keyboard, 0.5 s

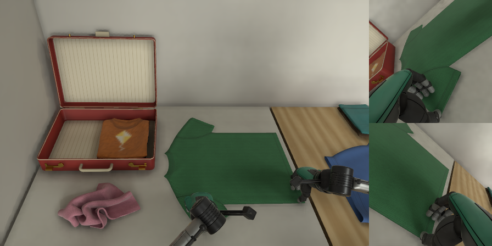R 390 750 551, 0 100 0, -4 0 100, 32, tips 15 24 124, 21 70 125, 4 70 125, -12 71 122, -27 73 109. L 82 750 449, 0 100 0, 5 0 -100, 36, tips 15 -22 124, 21 -72 125, 4 -72 125, -12 -73 122, -27 -75 109. Base. Camera 769, 2 65 76, 100 -4 0

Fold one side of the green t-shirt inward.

R> d1 f3 x1 L> d1 f3
